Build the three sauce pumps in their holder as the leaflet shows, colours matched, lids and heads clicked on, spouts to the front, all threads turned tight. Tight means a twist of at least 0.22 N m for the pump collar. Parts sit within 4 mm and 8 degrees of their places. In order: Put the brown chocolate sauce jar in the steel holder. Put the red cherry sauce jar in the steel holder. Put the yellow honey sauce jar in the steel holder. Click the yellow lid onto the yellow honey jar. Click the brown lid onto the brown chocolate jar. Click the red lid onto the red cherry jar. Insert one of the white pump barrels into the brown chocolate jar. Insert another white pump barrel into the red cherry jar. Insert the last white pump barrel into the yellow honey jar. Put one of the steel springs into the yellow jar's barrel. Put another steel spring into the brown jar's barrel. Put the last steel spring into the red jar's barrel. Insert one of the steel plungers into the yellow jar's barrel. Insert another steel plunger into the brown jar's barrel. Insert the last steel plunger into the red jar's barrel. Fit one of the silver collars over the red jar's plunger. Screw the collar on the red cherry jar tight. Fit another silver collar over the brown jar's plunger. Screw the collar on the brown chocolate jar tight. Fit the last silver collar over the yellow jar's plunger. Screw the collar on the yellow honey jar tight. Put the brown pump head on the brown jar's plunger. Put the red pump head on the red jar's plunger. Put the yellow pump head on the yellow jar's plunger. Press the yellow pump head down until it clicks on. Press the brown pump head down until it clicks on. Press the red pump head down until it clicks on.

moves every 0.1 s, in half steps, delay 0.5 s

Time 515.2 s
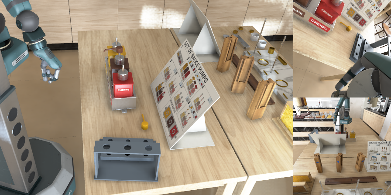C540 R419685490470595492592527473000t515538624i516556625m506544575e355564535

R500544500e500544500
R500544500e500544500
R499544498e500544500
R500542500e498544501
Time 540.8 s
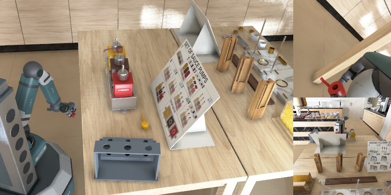C540 R399865631517598509532486594012t515529624i516566626m506545563e372733572

R500496500
R500490500e500490500
R500484500e501482502
R500478500e501476504
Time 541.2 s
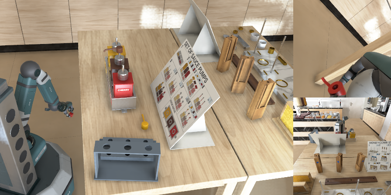C540 R397863630519598508527487595013t516528625i515567626m506546562e370732570

R500472500t500510498e501470502
R500464500e500462500
R500458500e499458498
R500450500e498454494
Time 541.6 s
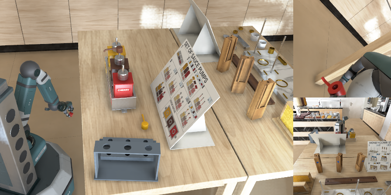C540 R397863630519598508527487595013t517528625i515566625m506546562e370731570

R500446500e494450490
R500448500e495452491
R500456500e499456498
R500456500e500456500
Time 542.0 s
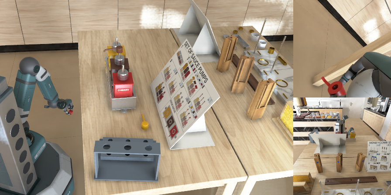C540 R397857630518598508527487595013t516528625i515566625m506546562e370725570

R500456500e500456500
R500456500e500456500
R500458500t499510497e500458500
R500458500e500458500
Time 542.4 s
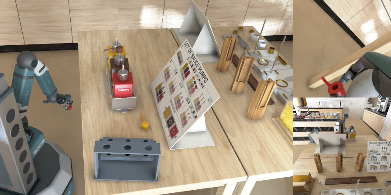C540 R397846630519598508527487595013t516528625i515566625m506546562e369716568

R500460500e501458502
R500458500e500458500
R500458500e500458500
R500458500e500458500
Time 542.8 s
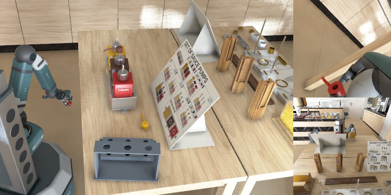C540 R397837630518598508527487595013t516528625i515566625m506546562e369707568

R500460500e501458502
R500458500e501458502
R500458500e501458502
R500458500e501458502
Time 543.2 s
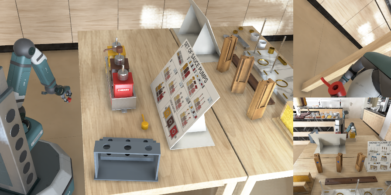C540 R397828630518598508527487595013t515528624i515566625m506546562e369698569

R500454500e499456498
R500454500e499456498
R500456500e500456500
R500460500e503458503
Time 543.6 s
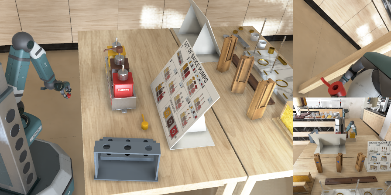C540 R397820630518598508527487595013t515528624i515566625m506546562e369689569

R500456500e500456500
R500456500e500456500
R500454500e499456498
R500456500e500456500
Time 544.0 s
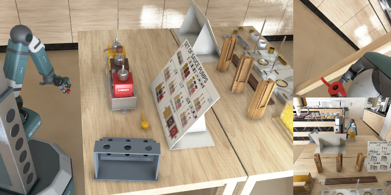C540 R397810630519598508527487595013t515528624i515566625m506546562e369680568

R500456500e500456500
R500458500t502510498e501458502
R500458500e500458500
R500456500e500458500
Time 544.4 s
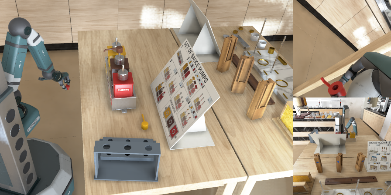C540 R397801630518598508527487595013t515528624i515566625m506546562e369669569

R500456500e500456500
R500456500e500456500
R500458500e501458502
R500458500e501458502
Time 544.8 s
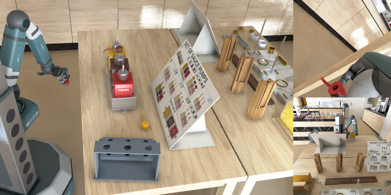C540 R397792630518598508527487595013t515528624i515566625m506546562e369660569

R500456500e500456500
R501456502e500456500
R500456500e500456500
R500456500e500456500
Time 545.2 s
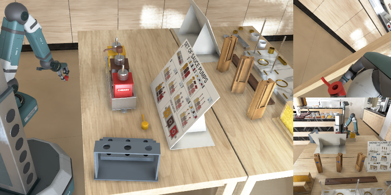C540 R397784630518598508527487595013t516528624i515566625m506546562e369653569

R500458500e501458502
R500464500e504462507
R500474500e505468512
R500480500e504476507
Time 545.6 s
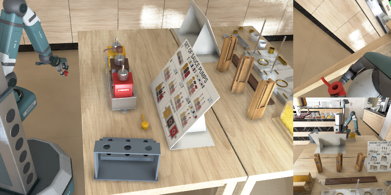C540 R397775630518598508527487595013t516528624i515566625m506546562e369644569

R500486500e501486502
hold
hold
hold
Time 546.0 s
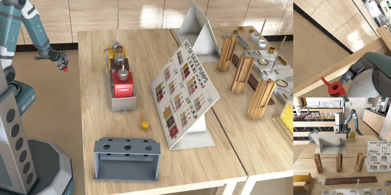C540 R397767630518598508527487595013t516528624i515566625m506546562e369636569

R500496500
R500492500e500492500
R500486500e500486500
R500480500e501478502
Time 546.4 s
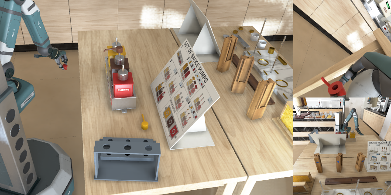C540 R397764630518598508527487595013t516528624i515566625m506546562e370632570

R500472500e500472500
R500462500e500462500
R500456500e499456498
R500450500e498452494
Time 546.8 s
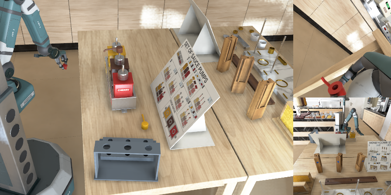C540 R397763630518598508527487595013t516528624i515566625m506546562e370632570

R500444500e495450488
R500450500e496452493
R500456500t500510497e499456498
R500460500e501458502
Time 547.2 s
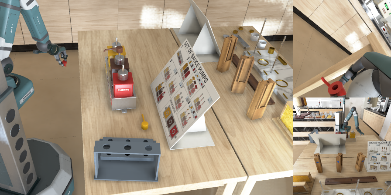C540 R397756630518598508527487595013t516528624i515566625m506546562e370626570

R500456500e500456500
R500456500e500456500
R500454500e499456498
R500458500e500456500
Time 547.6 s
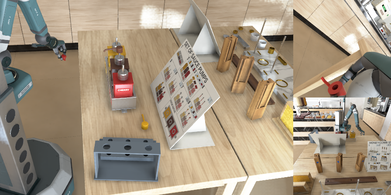C540 R397746630518598508527487595013t516528624i515566625m506546562e369616569

R500456500e499456498
R500458500e500458500
R500458500e500458500
R500460500e501458502
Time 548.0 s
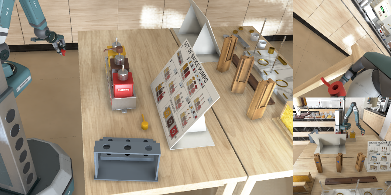C540 R397737630518598508527487595013t515528624i515566625m506546562e369607569

R500458500e501458502
R500454500e499456498
R500456500e499456498
R500458500e500458500
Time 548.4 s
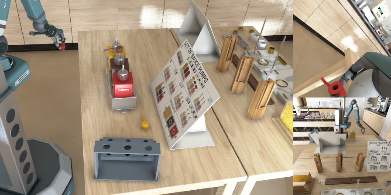C540 R397728630518598508527487595013t515528624i515566625m506546562e369598568

R500460500e501458502
R500456500e499456498
R500456500e499456498
R500458500e501458502
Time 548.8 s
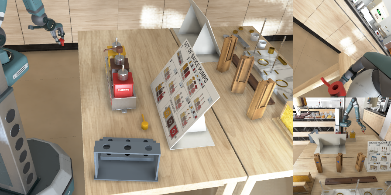C540 R397719630518598508527487595013t515528624i515566625m506546562e369590569

R500458500e501458502
R500456500e500456500
R500456500e500456500
R500458500e501458502
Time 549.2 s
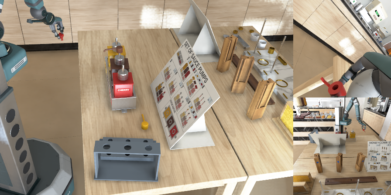C540 R397710630518598508527487595013t515528624i515566625m506546562e369581569

R500456500e500456500
R500456500e500456500
R500456500e500456500
R500458500e501458502
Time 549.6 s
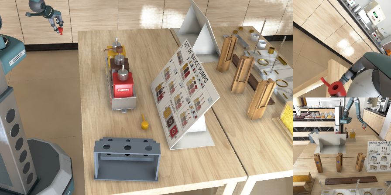C540 R397701630518598508527487595013t515528624i515566625m506546562e369572569

R500456500e499456498
R500458500e500458500
R500460500e503460503
R500468500e506462510
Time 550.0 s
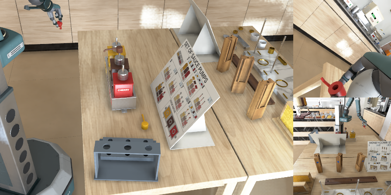C540 R397692630518598508527487595013t515528624i515566625m506546562e369563569

R500476500e506470510
R500484500e502482506
R500492500
hold
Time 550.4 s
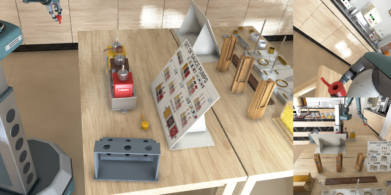C540 R397684630518598508527487595013t515528624i515566625m506546562e369554569

hold
hold
R523508496499498493500
R549520496499496483500
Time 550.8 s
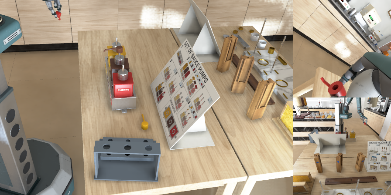C540 R397679630518598508527487595013t515528624i515566625m506546562e370548571

R576532494499494474500
R592538491497494469500t501511497i501490497
R600542489496494464500t501514497i501487497m500499501
R600544489495492463500t501516496i502485496
R603544489492492462500t502517495i503483495
